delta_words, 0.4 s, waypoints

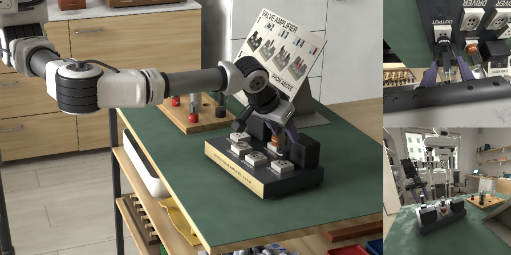R 221 630 1383, 44 80 41, -68 0 73, 45. Base. Camera 773, 0 41 91, 100 0 0

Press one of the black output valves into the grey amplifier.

R down 10 close 10 B500500500
